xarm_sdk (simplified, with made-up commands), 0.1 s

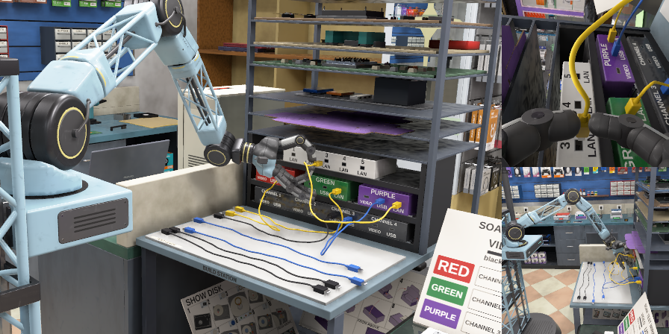R 890 19 206, 55 -83 -10, -8 7 -99, 6, tips 0 -17 158, 30 95 176, 0 13 160, -30 94 177. Base. Camera -443 -998 579, 71 67 -23, 69 -72 3
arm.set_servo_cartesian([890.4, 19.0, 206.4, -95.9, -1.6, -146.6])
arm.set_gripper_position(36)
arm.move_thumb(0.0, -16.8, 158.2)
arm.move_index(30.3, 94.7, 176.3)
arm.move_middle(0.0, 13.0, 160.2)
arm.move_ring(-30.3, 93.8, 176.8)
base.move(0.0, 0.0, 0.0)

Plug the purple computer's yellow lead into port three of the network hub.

arm.set_servo_cartesian([896.5, 20.0, 205.7, -95.2, -1.2, -145.3])
arm.set_gripper_position(0)
arm.move_thumb(0.0, -11.8, 155.3)
arm.move_index(30.3, 94.6, 176.4)
arm.move_middle(0.0, 5.8, 156.2)
arm.move_ring(-30.3, 93.7, 176.9)
